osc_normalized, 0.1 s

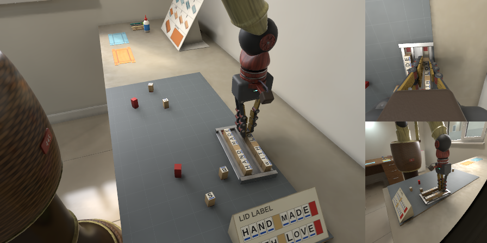R 723 48 66, 8 0 -100, 100 2 8, 17. Camera 443 -407 522, 14 75 -65, 98 -20 -2

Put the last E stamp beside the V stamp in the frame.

[0.001, -0.004, -0.009, -0.002, 0.026, 0.000, 0.80]
